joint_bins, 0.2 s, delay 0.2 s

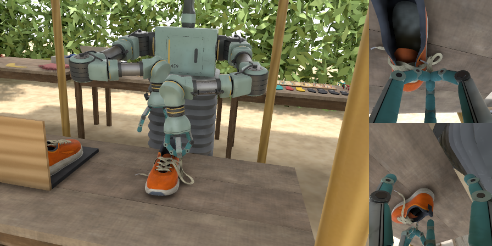R joints 78 25 -92 135 108 -110 37, 323 -59 127, 5 6 -100, -32 95 4, 142, tips 0 -82 147, 71 41 147, -71 41 147. L joints 78 15 -92 90 112 -112 62, 500 50 91, 3 13 -99, -63 77 8, 0, tips 0 6 134, 7 -5 134, -5 -4 133. Torso joints 396. Base. Camera 1448 172 535, -94 -11 -32, -13 99 5

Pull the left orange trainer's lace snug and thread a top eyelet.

128 128 128 128 128 128 128 255 128 128 128 128 128 128 128 128 128 128 127 128 128 128 128 128 0 128 128 128 128 128 128 128 128 128 128 128 128 128
